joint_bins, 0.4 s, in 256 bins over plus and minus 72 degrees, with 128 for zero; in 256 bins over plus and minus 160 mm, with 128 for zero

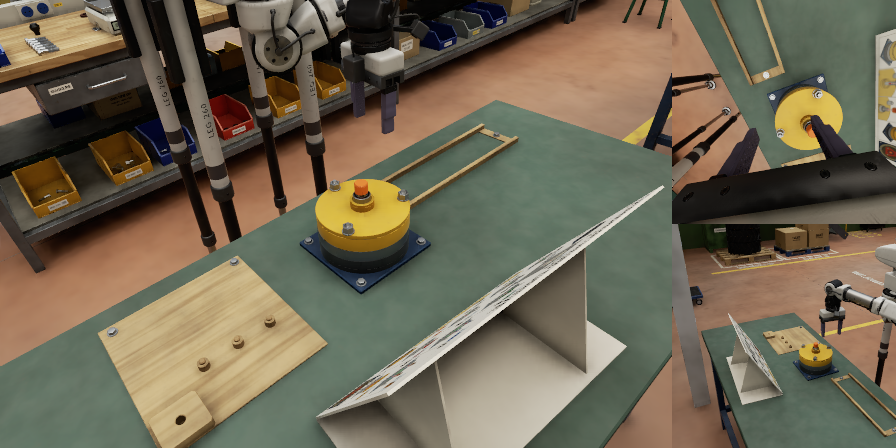R joints -64 107 68 128 63 95 28, 577 -31 226, 0 0 -100, 99 -12 0, 72. Torso joints 653. Base. Camera 1119 -533 591, -63 46 -63, 64 76 -8

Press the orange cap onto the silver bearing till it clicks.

110 124 117 133 123 136 138 184 128 128 128 128
